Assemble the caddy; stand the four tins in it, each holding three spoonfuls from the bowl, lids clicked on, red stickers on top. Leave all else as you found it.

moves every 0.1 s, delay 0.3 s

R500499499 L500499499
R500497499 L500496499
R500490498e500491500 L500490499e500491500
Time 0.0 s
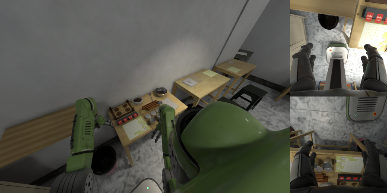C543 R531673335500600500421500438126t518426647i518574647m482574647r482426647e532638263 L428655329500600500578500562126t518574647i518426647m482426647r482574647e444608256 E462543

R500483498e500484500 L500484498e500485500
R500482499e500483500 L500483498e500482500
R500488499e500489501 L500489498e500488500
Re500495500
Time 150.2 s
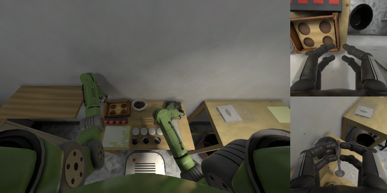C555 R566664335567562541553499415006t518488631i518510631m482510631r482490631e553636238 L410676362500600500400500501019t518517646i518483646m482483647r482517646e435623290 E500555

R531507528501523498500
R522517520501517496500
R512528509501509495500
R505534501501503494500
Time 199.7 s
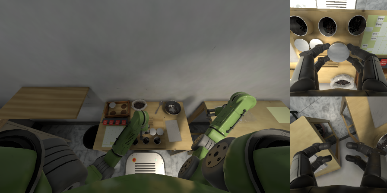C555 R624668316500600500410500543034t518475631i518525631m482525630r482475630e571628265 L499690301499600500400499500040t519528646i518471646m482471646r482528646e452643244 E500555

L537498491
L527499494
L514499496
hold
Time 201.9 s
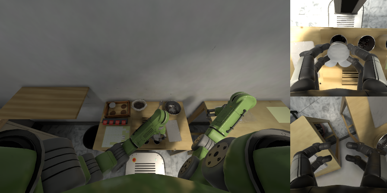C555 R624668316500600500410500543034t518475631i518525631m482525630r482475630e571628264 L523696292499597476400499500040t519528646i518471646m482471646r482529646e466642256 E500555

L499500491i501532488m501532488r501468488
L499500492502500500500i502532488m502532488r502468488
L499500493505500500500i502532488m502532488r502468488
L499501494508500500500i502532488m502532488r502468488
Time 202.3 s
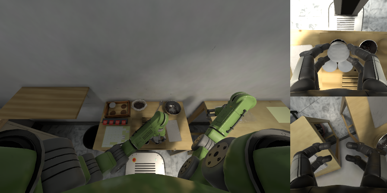C555 R624668316500600500410500543034t518475631i518525631m482525630r482475630e571628265 L523698289500597476400500500040t519528646i518471646m482471646r482529646e465643255 E500555

L499501495510500500500i502532488m502532488r502468488
L499502496511500500500i502532488m502532488r502468488
L500502496510500499500i502532488m502532488r502468488
L499503497509500499500i502532488m502532488r502468488
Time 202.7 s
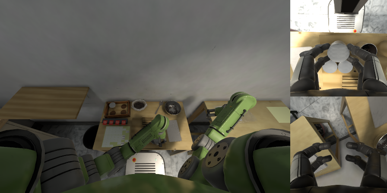C555 R624668316500600500410500543034t518475631i518525631m482525630r482475630e571628264 L523699286500599484400500500040t519528646i518471646m482471646r482529646e461644250 E500555

L499503498507500500500i502532488m502532488r502468488
Li502532488m502532488r502468488
Li502532488m502532488r502468488
Li502532488m502532488r502468488
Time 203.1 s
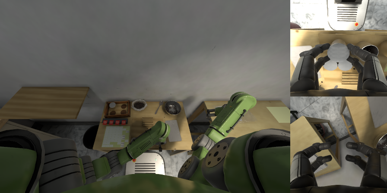C555 R624668316500600500410500543034t518475631i518525631m482525630r482475630e571628265 L524700286500600497400500500040t519528646i518471646m482471646r482529646e458645248 E500555

Li502532488m502532488r502468488
Li502532488m502532488r502468488
L499502499i502532488m502532488r502468488
L499505499i502532488m502532488r502468488
L499507499i502532488m502532488r502468488
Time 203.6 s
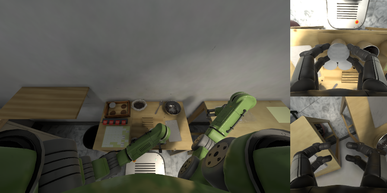C555 R624668316500600500410500543034t518475631i518525631m482525630r482475630e571628265 L523700286500600500400500500040t519528646i518471646m482471646r482529646e457645247 E500555

L499509498i502532488m502531489r502468488
L498511498i502531488m502531489r502468488
L498512499
L498511499
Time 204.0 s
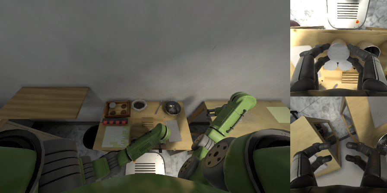C555 R624668316500600500410500543034t518475631i518525631m482525630r482475630e571628265 L524701286500600500400500500040t519528646i518472646m482471646r482529646e458645248 E500555

hold
hold
hold
L498502499
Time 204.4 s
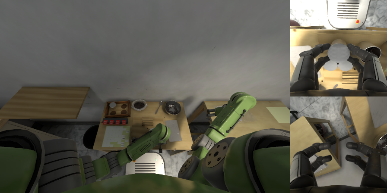C555 R624668317500600500410500543034t518475631i518525631m482525630r482475630e572628265 L524702287500600500400500500040t519528646i518472645m482472645r482529646e458645248 E500555

L498493499
L498483499
L498473499
L497465501
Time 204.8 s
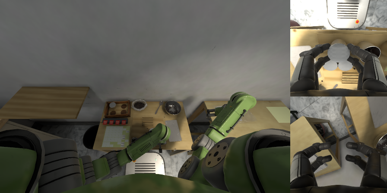C555 R624668316500600500410500543034t518475631i518525631m482525630r482475630e571628265 L524701286500600500400500501040t519528646i518472645m482472645r482529646e458645248 E500555

L492463506
L481474519500499500500
L470489532
L463498539500499501500
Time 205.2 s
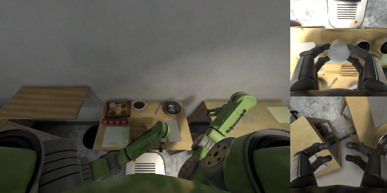C555 R624668316500600500410500543034t518475631i518525631m482525630r482475630e571628265 L523689286500600500400500500040t519528646i518472645m482472645r482529646e458644247 E500555

L461500540500498501500
L461500540
L461500540501499501500
L461501540501498501500
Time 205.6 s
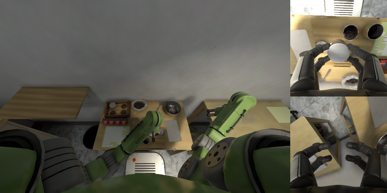C555 R624668316500600500410500543034t518475631i518525631m482525630r482475630e571628265 L510684300501600499400501499040t519528646i518472645m482472645r482529646e457642248 E500555

L461501540
L461500541
L461500541501499501500
L461500541501498501500
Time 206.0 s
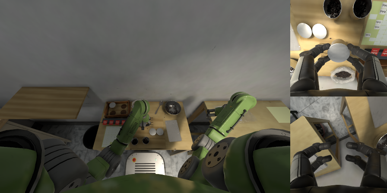C555 R624668316500600500410500543034t518475631i518525631m482525630r482475630e571628265 L492685319501600499400500496040t519528646i518472645m482472645r482529646e457641254 E500555

L461500540501498500500
L461500540
L461500540501499501500
L462499541501498501500
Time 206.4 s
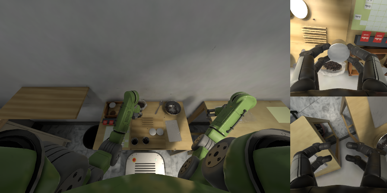C555 R624668316500600500410500543034t518475631i518525631m482525630r482475630e571628264 L478685334500600499400500494040t519528646i518472645m482472645r482529646e457640261 E500555

L462499540
L463499539
L466500535501498501500
L473499527
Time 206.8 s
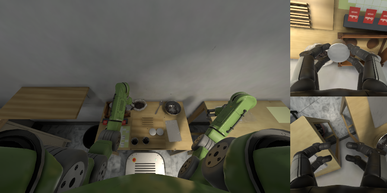C555 R624668316500600500410500543034t518475631i518525631m482525630r482475630e571628264 L462685352501600499400500492040t519528646i518472645m482472645r482529646e455636275 E500555

L482499518
L490499509
hold
L499499499501500500500
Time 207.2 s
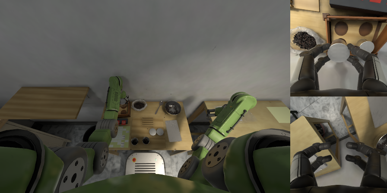C555 R624668316500600500410500543034t518475631i518525631m482525630r482475630e571628264 L449686365500600499400500491040t519528646i518472645m482472645r482529646e451630289 E500555

hold
hold
hold
hold
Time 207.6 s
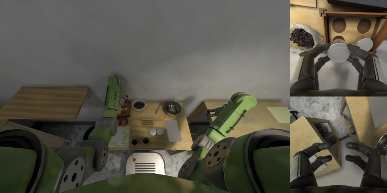C555 R624668316500600500410500543034t518475631i518525631m482525630r482475630e571628264 L448686366500600500400500491040t519528646i518472645m482472645r482529646e450630290 E500555

hold
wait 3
L499510500
L499521500
L500527500
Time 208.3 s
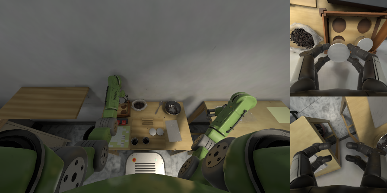C555 R624668316500600500410500543034t518475631i518525631m482525630r482475630e571628264 L448686366500600500400500491040t519528646i518472645m482472645r482529646e450630290 E500555

L500527499
L499521499501501500500
L499514498
L499509499
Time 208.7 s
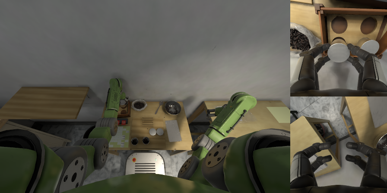C555 R624668316500600500410500543034t518475631i518525631m482525630r482475630e571628264 L448695367500600499400500491040t519528646i518472645m482472645r482529646e450631290 E500555

L500507499
L500504499
hold
hold
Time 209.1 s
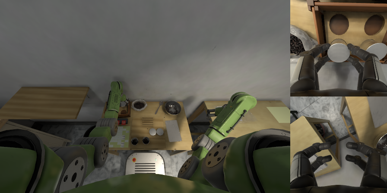C555 R624668316500600500410500543034t518475631i518525631m482525630r482475630e571628264 L448701367500600500400500491040t519528646i518472645m482472645r482529646e450632290 E500555

hold
hold
hold
hold
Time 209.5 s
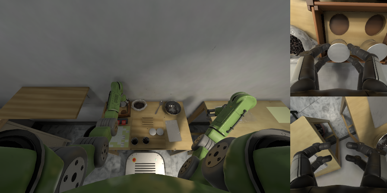C555 R624668316500600500410500543034t518475631i518525631m482525630r482475630e571628264 L448701367500600500400500491040t519528646i518472645m482472645r482529646e450632290 E500555

Lt499482495i500525492m500526492r500474492
Lt500493499i500510498m500510498r500489498
Lt500501500i500500501m500500501r500500501
Li500499500m500499500r500501500
Lt500501500i500499500m500498500r500501500
Lt500501500i500498500m500498500r500501500
Lt500505500i500495500m500495500r500504500
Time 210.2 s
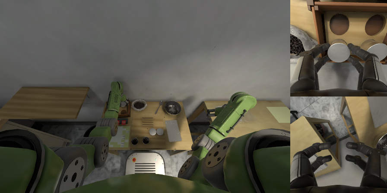C555 R624668316500600500410500543034t518475631i518525631m482525630r482475630e571628264 L448701367500600500400500491044t520530646i518470646m482470646r482531647e450632290 E500555

Lt499506500i500494500m500494500r500506500
Lt499505500r500505500
Lr500502500
L499498499m500499501
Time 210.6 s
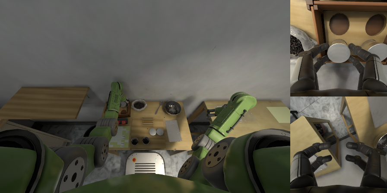C555 R624668316500600500410500543034t518475631i518525631m482525630r482475630e571628264 L448702367500600500400500491051t520534646i518467646m482467646r482534647e450632290 E500555

L499489499
L501478498i500498501m500499501r500501500
L513476489500506500500m500499500
L527481479500513500500t500501500
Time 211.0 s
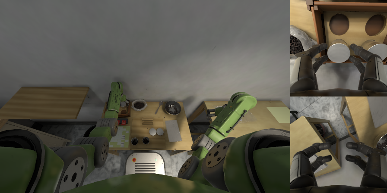C555 R624668316500600500410500543034t518475631i518525631m482525630r482475630e571628264 L448701367500600500400500491058t519537646i518464646m482463646r482537647e450632290 E500555

L539490469500519500500
L546497464499523500500
L550501462499524500500
L551502462499524499500
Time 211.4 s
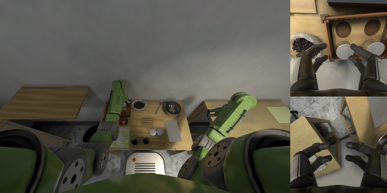C555 R624668316500600500410500543034t518475631i518525631m482525630r482475630e571628264 L456692361500600501400500503060t519538646i518462647m482462647r482538647e452634285 E500555

L550503462499525499500
L549502462499525500500
L549502461499524500500
L550502461499524499500
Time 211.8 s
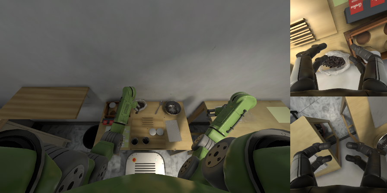C555 R624668316500600500410500543034t518475631i518525631m482525630r482475630e571628264 L479693344500600501409499542060t519538646i518461647m482462647r482538647e459639270 E500555

L550502462499525499500
L550501462500525499500
L549502462500524499500
L549502462499524499500
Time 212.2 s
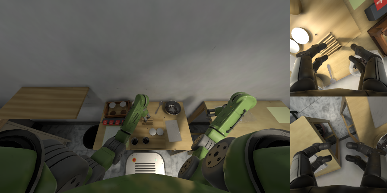C555 R624668316500600500410500543034t518475631i518525631m482525630r482475630e571628264 L498693330499600500426499568060t519538646i518461647m482462647r482538647e461640264 E500555

L546502464499523499500
L541501467499520499500
L532501474499516499500
L522500482499511499500
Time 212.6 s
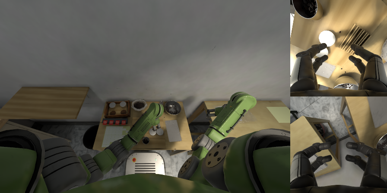C555 R624668316500600500410500543034t518475631i518525631m482525630r482475630e571628264 L519694315499600500455499589060t519538646i518461647m482462647r482538647e465640259 E500555

L511500491500506499500
hold
L499499499
L499499499
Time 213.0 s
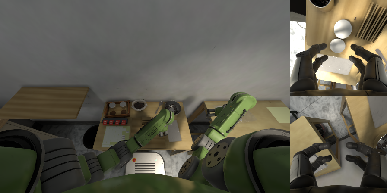C555 R624668316500600500410500543034t518475631i518525631m482525630r482475630e571628264 L531695305499600500474500597060t519538646i518461647m482462647r482538647e470639259 E500555

hold
hold
hold
hold
hold
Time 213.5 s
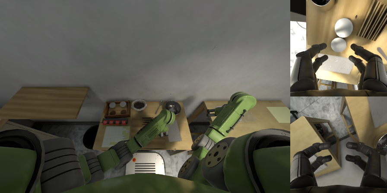C555 R624668316500600500410500543034t518475631i518525631m482525630r482475630e571628264 L531695305500600500475500597060t519538646i518461647m482462647r482538647e470639258 E500555

L499510499
L500522499
L500527499
L500526500
L499521500
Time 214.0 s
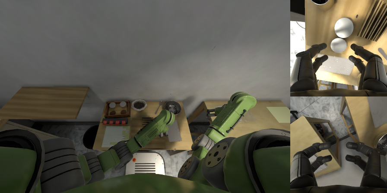C555 R624668316500600500410500543034t518475631i518525631m482525630r482475630e571628264 L531698305500600500475500597060t519538646i518462647m482462647r482538647e470640258 E500555

L498515499
L499507498
hold
hold
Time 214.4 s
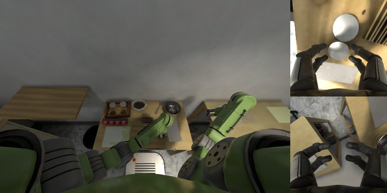C555 R624668316500600500410500543034t518475631i518525631m482525630r482475630e571628264 L532708305499600500475500597060t519538646i518462647m482462647r482538647e471641258 E500555

Lt500497500i500503500m500503500r500497500
Lt500495500i500505500m500505500r500495500
Li500505500m500505500r500495500
Lt500495500i500505500m500505500r500495500
Lt500495500i500505500m500505500r500495500
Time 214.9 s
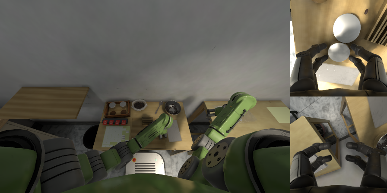C555 R624668316500600500410500543034t518475631i518525631m482525630r482475630e571628264 L532709305500600500475500597058t519537646i518463647m482463647r482537647e470642258 E500555

Li500506500m500505500r500495500
Lt500501500i500502500m500501500r500499500
Lt500492498i500513497m500513497r500488497
L499500500t500483495i500525492m500525492r500475492
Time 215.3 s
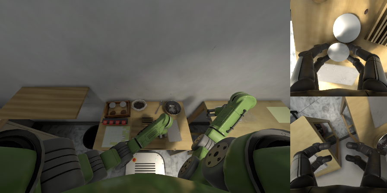C555 R624668316500600500410500543034t518475631i518525631m482525630r482475630e571628264 L532709305500600500475500597048t519531646i518468647m482468647r482532647e470642258 E500555

Lt500475492i500533487m500534487r500466487
hold
Lt499478493
Li500532488
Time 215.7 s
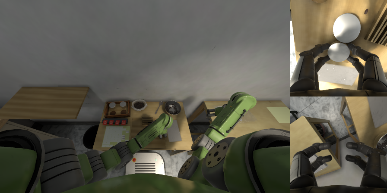C555 R624668316500600500410500543034t518475631i518525631m482525630r482475630e571628264 L532709305500600500475500597043t519530646i518471647m482470646r482530646e470642258 E500555

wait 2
L499489499
L499477499
L499465499
L497461499500498500500
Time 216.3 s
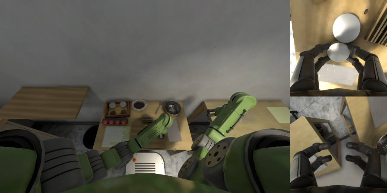C555 R624668316500600500410500543034t518475631i518525631m482525630r482475630e571628264 L531709305500600500475500597042t519529646i518471646m482471646r482529646e470642258 E500555

L489466496500487500500
L479477493499474500500
L469487489499462501500
L463495487499454501500
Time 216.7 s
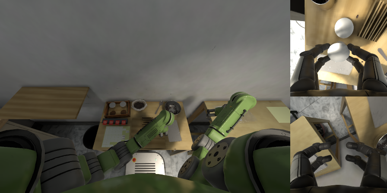C555 R624668316500600500410500543034t518475631i518525631m482525630r482475630e571628264 L530693305501600501467499595042t519529646i518471646m482471646r482529646e469640257 E500555

L461498486499451500500
L462499487500451500500
L466499488500457501500
L472500490499464501500
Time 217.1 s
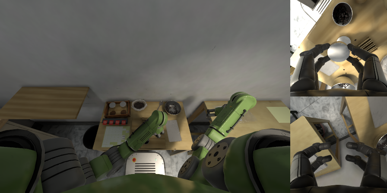C555 R624668316500600500410500543034t518475631i518525631m482525630r482475630e571628264 L518690301501600500424500565041t519529646i518471646m482471646r482529646e462641252 E500555

L479500493499474501500
L486500495500483501500
L492500497500491501500
L497500498
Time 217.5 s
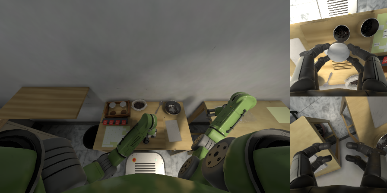C555 R624668316500600500410500543034t518475631i518525631m482525630r482475630e571628265 L505689297501600500401501511041t519529646i518471646m482471646r482529646e452643244 E500555

hold
hold
hold
hold
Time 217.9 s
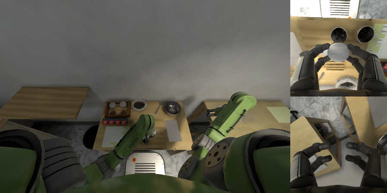C555 R624668316500600500410500543034t518475631i518525631m482525630r482475630e571628265 L502689296500600500400500500041t519529646i518471646m482471646r482529646e450643242 E500555

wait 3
L499505497494500500500
L499510495487500500500
L499513494484500500500
L499513494485500500500
L499513494490500499500
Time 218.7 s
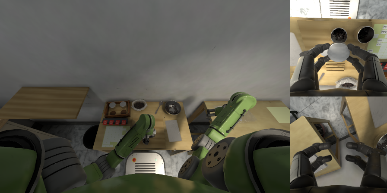C555 R624668316500600500410500543034t518475631i518525631m482525630r482475630e571628265 L503691295500600494400500500041t519529646i518471646m482471646r482529646e452643244 E500555

L499512494496500499500i501532488m501531489r501468488
L498508492
L499503491
L499501490
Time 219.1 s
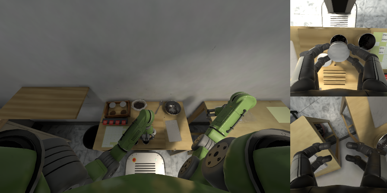C555 R624668316500600500410500543034t518475631i518525631m482525630r482475630e571628264 L502696292500597476400500500041t519529646i518471646m482471646r482529646e454643247 E500555

L499500491
L499500492502500500500
L499500493504500500500
L499501494507500500500
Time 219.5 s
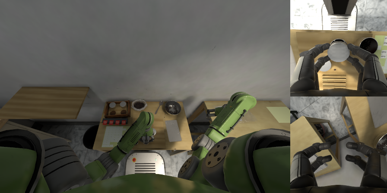C555 R624668316500600500410500543034t518475631i518525631m482525630r482475630e571628265 L502698289500597476400500500041t519529646i518471646m482471646r482529646e452644245 E500555

L499501495510500500500
L499502495511500500500
L500502496511500499500
L499503497509500499500
